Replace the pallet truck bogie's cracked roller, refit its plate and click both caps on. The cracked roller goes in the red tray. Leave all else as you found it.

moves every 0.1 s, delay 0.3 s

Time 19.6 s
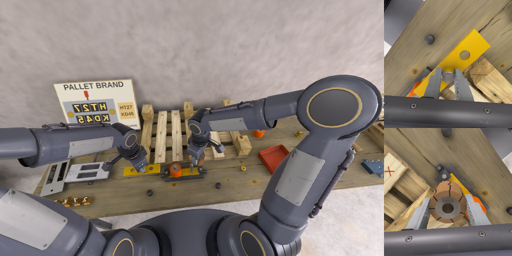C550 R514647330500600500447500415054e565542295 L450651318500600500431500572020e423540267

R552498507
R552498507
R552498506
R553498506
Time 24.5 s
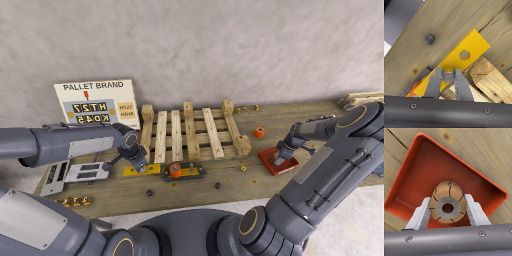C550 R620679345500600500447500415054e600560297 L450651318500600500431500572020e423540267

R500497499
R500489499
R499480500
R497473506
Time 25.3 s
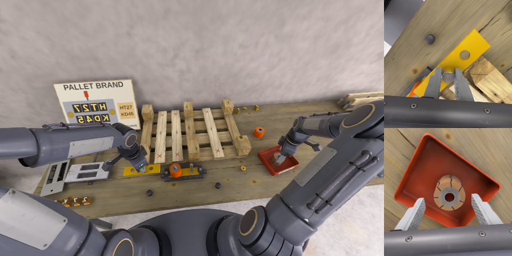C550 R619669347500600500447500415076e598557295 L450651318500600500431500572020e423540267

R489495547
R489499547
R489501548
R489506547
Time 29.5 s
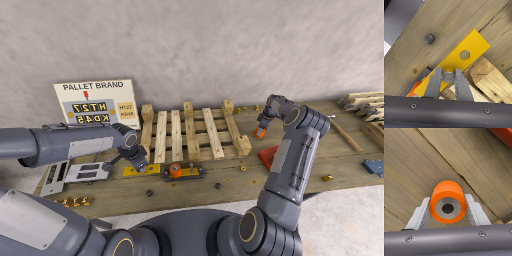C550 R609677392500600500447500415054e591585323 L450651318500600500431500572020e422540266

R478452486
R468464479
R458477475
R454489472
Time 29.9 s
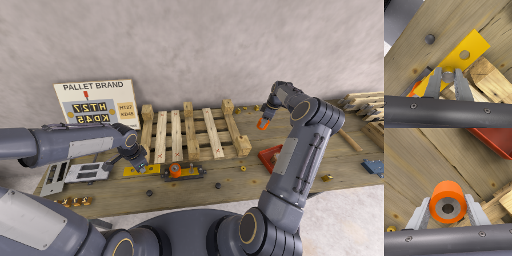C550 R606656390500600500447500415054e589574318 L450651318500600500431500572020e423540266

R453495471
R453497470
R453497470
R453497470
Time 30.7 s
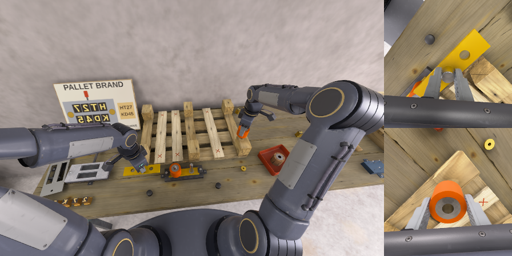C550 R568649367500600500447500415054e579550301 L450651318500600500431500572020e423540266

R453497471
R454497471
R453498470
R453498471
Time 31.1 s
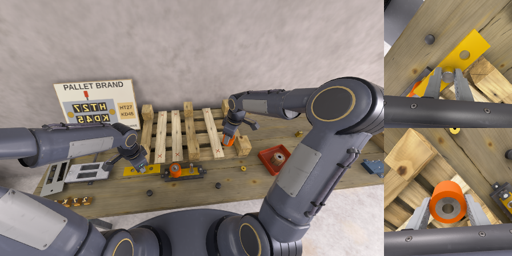C550 R547649355500600500447500415054e573545296 L450651318500600500431500572020e423540266

R453498471
R455498471
R455498471
R456498473
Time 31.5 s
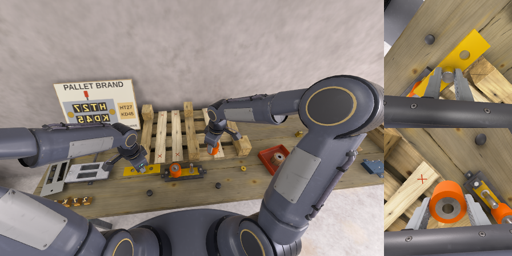C550 R529649344500600500447500415054e566542294 L450651318500600500431500572020e423540267

R465502478
R479509486
R491510493
R498504498
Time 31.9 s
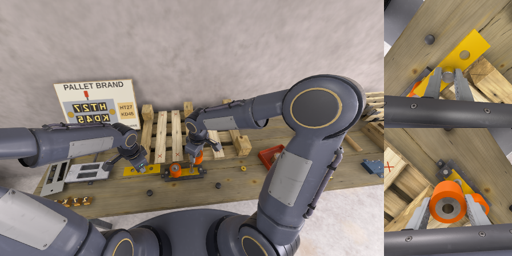C550 R508649331500600500447500415054e558541294 L450651318500600500431500572020e423540267

hold
hold
hold
R501498499
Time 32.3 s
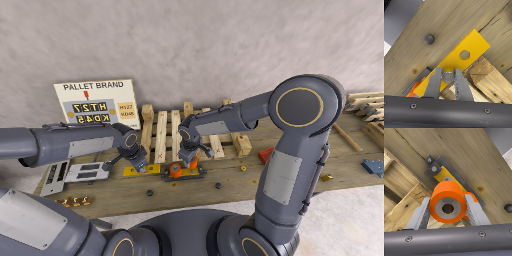C550 R504653329500600500447500415054e553542296 L450651318500600500431500572020e423540267

R501500499
R501503499
R501506499
R501508499
R501513499
R501522499
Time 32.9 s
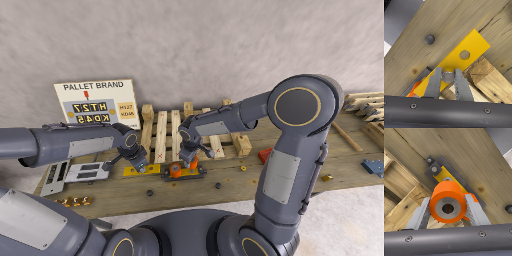C550 R504654329500600500447500415054e552542297 L450651318500600500431500572020e423540267

R501528499
R500528499
R500524499
R500515499
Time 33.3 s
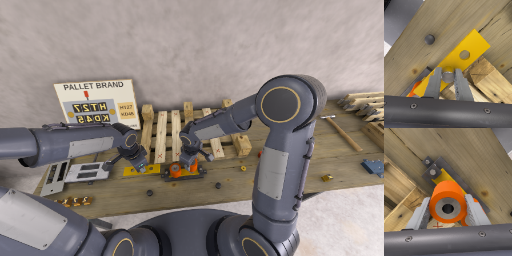C550 R504663329500600500447500415054e549544300 L450651318500600500431500572020e423540267

R501507499
hold
hold
hold
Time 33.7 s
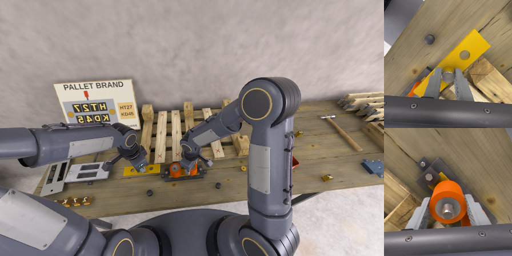C550 R504672329500600500447500415054e543549306 L450651318500600500431500572020e423540266

hold
hold
R501498499
hold
hold
R501500499500500500522
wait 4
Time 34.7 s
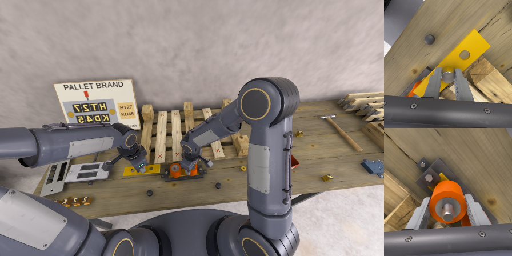C550 R504673329500600500447500415054e543549307 L450651318500600500431500572020e423540267

hold
R501495499
R501486499
R501474499 L505498500
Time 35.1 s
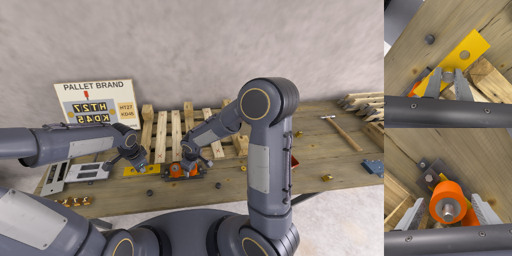C550 R504673329500600500447500415076e543549307 L450651318500600500431500572020e423540267

R501463499 L513499502
R508463495500500500470 L525499504
R519475490 L537500507
R531487484 L545500509
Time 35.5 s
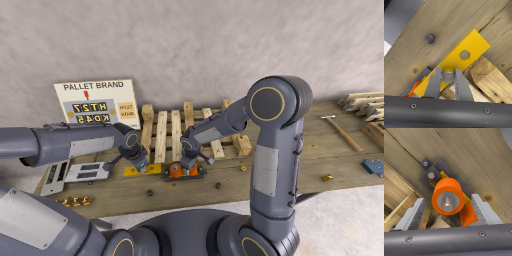C550 R505665329500600500447500415076e546547304 L452651318500600500431500572020e423540267

R539495480 L546500509
R544499477 L547500508
R545502477 L547500508
R541511479 L545501509
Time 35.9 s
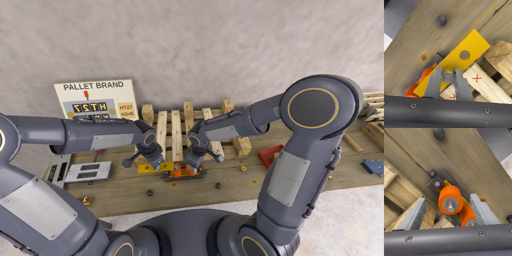C550 R514656324500600500447500415064e557541294 L467652322500600500431500572020e428541276

R535523481 L542502509
R524533486 L531505506
R514541492 L518510503
R505538497 L507510501
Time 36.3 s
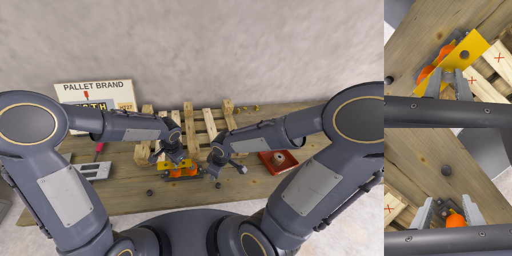C550 R532659315499600500447500415046e568538284 L487653326500600500431500572020e438544287

R500529498
R499517498
hold
hold
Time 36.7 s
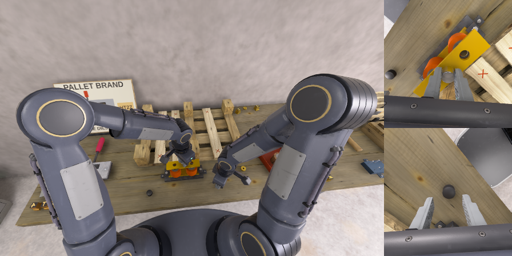C550 R537674312500600500447500415046e562542296 L494657327500600500431500572020e446547293

hold
hold
hold
R499500500 L499498499
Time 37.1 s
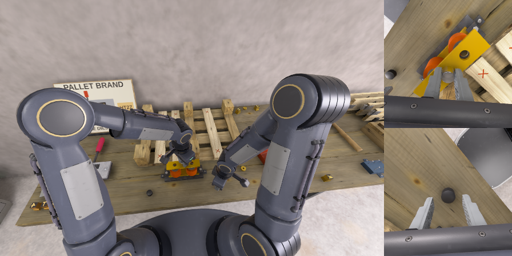C550 R537678312500600500447500415046e556545300 L494657328500600500431500572020e446547293

hold
L499499499
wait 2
R500505499 L500502499
R499511499 L500505499
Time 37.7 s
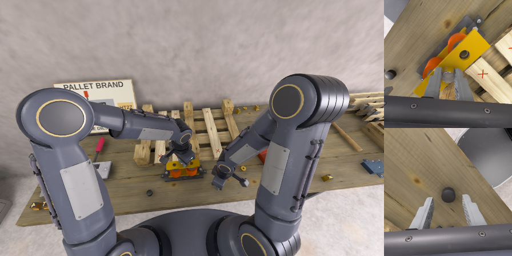C550 R537678312500600500447500415046e556545301 L494657328500600500431500572020e446547293

R499514499 L499508500
R499512499 L499508499
R500509499 L500510499
R500506500 L500510499
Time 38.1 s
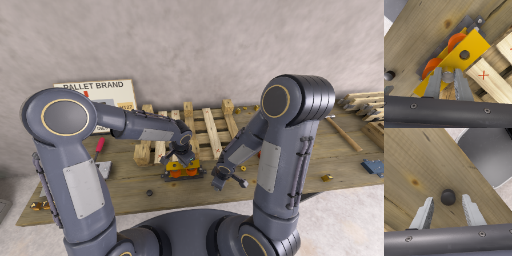C550 R537682312500600500447500415046e553546303 L494659328500600500431500572020e446547294

L500505499
R500501499
hold
hold
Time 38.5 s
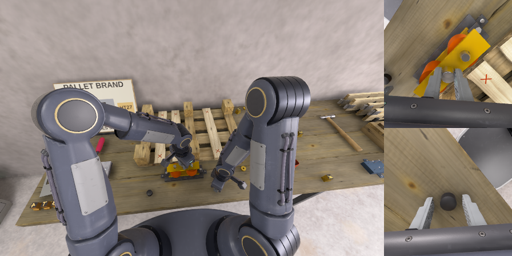C550 R537685312500600500447500415046e547549307 L494663328500600500431500572020e448549297

R500499499500500500460 L500500499500500500519
R500499499500500500460
R500499499500500500460
hold
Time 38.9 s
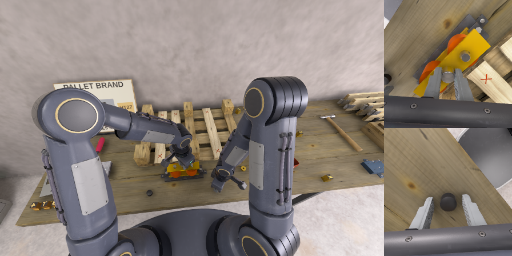C550 R537686312500600500447500415046e546549307 L494663328500600500431500572020e448549297

R500500499500500500469
hold
R500498499 L499498499
R500491499 L500490499
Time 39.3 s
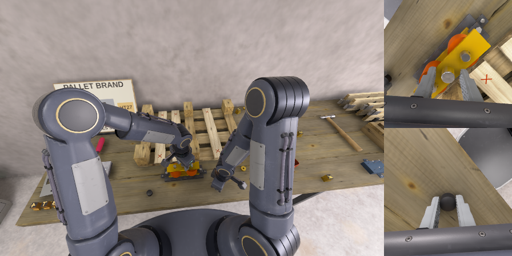C550 R537686312500600500447500415025e546549307 L494664328500600500431500572039e448549297

R500481499 L499480498
R500468499 L492475494
R499457500 L482477488500500500507
R494450502 L469486480
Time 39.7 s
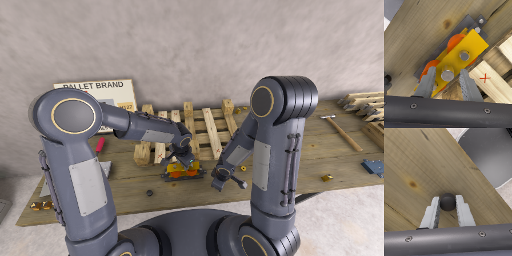C550 R537683312500600500447500415025e549548306 L494661328500600500431500572039e447549296

R487451505 L460495475
R474461511 L455499473
R462475517 L455500473
R456488522 L455502473
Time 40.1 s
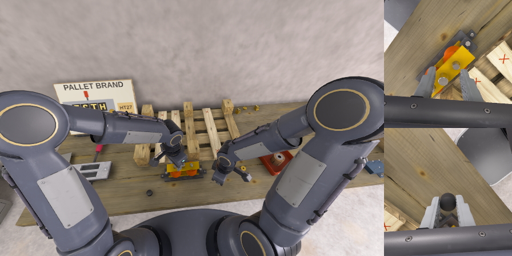C550 R535664313500600500447500415025e566540290 L484653322500600500431500572039e439543287

R453496523 L456506473
R454500522 L463519476
R459502519 L471532481
R473508513 L483541489
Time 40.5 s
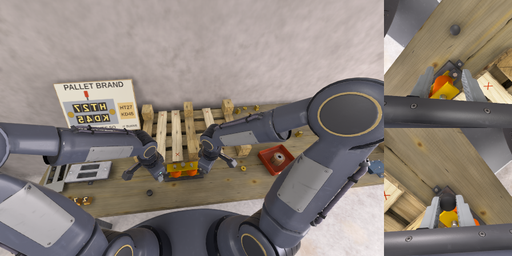C550 R519655321500600500447500415025e565539288 L465654310500600500431500572046e429539272

R487512507 L494544495
R496509503 L500537497
L501524498
L500511499
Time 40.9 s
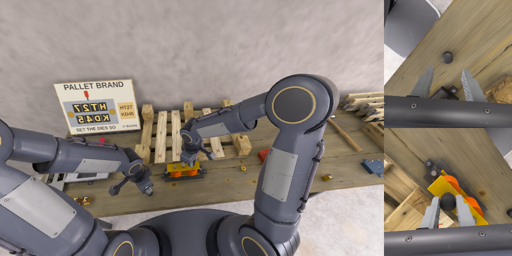C550 R505658328500600500447500415025e553543299 L454669304500600500431501572046e426541274

R501499498 L500503499
hold
hold
hold
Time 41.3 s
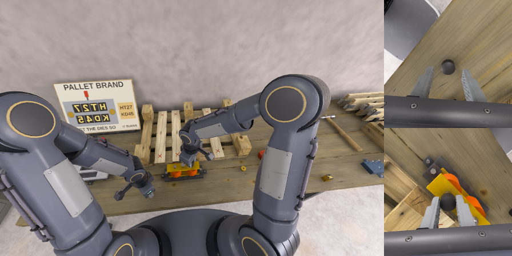C550 R504659329500600500447500415025e551544300 L454678303500600499431500572046e432546288

hold
L501500500
R501500499
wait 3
R500501499 L501505500
R500504499 L501512500
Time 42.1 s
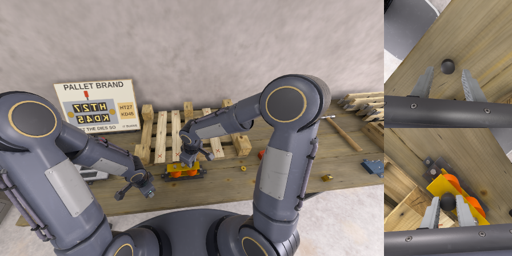C550 R504659329500600500447500415025e551544300 L454678303500600500431500572046e432546288

R501506499 L500514500
R501506499 L500512499
R501506499 L501509498e510506511
R500506499 L500506499
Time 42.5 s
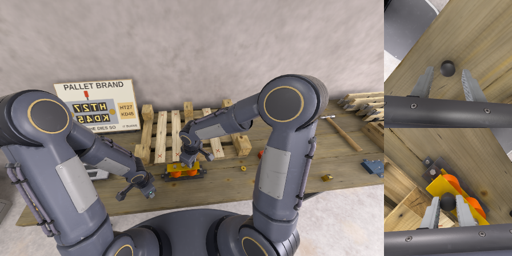C550 R504661329500600500447500415025e550545301 L454682304500600500431500572046e434548292

L500503499
hold
hold
hold
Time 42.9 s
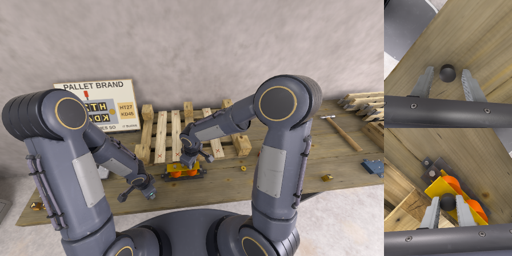C550 R504663329500600500447500415025e549546302 L454685304500600500431500572046e439550297

hold
R501501499500500500513 L500500499500500500460
L500500499500500500460
L500499499500500500460
hold
L501499499500500500468
hold
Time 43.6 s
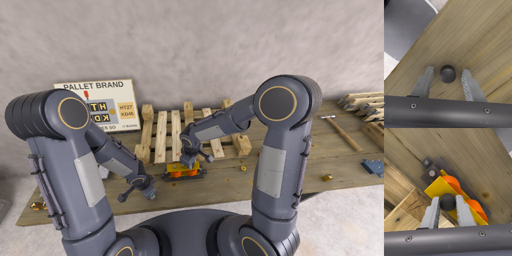C550 R504663329500600500447500415026e549546302 L454686304500600500431500572040e439550297

R500498499 L500500500
R500493499
R500489499
R500487500
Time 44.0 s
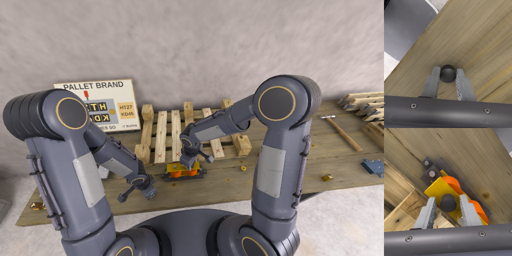C550 R504663329500600500447500415038e549546302 L454685304500600499431500572026e439550297

R500489500
R500493499
hold
hold
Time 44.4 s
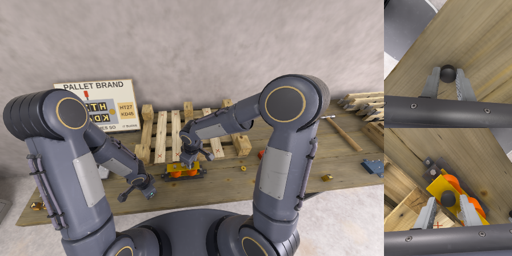C550 R504659329500600500447500415038e551544301 L454685304500600500431500572026e439550297

R501500499500500500462
hold
hold
hold
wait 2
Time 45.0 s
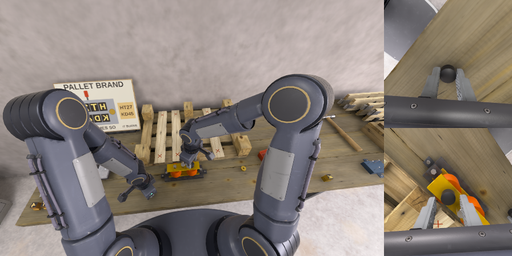C550 R504658329500600500447500415038e552544300 L454685304500600499431500572026e439550297

hold
hold
R500500499
R500504499
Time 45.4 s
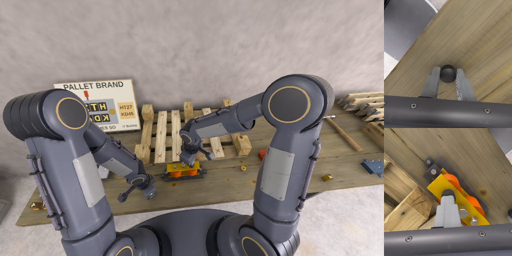C550 R504658329500600500447500415000e552544300 L454685304500600500431500572026e439550297

R500508499
R500510499
R500510499
R500513499
R500517499
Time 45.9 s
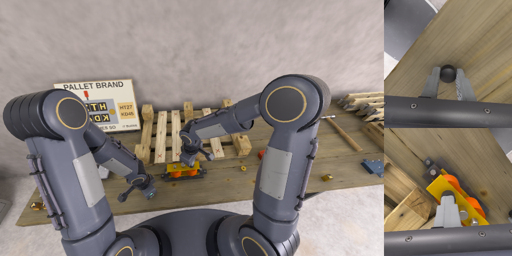C550 R504660329500600500447500415000e551544301 L454685304500600500431500572026e439550297

hold
hold
R500509499 L500491500
R501498499 L500480500
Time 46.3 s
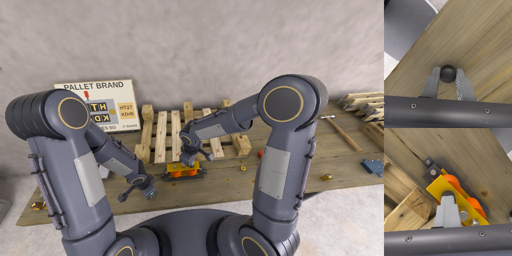C549 R504660329500600501447500415000e550545302 L454686304500600500431500572026e439551298

R503483498 L500466500501500500500
R508468497501500500540 L501454500
R522468492501500500540 L505448502
R535479489500500500540 L512452507
